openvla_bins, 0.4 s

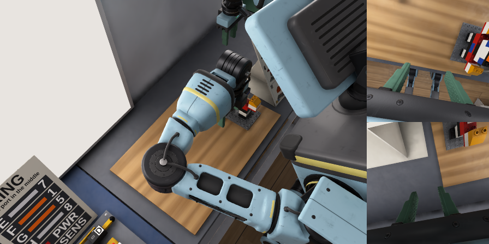R 170 -313 1163, 5 55 83, -62 67 -40, 41. L 140 -23 961, 6 55 83, 62 -67 40, 70. Base. Camera 1741, -6 -55 -83

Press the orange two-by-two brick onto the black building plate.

done
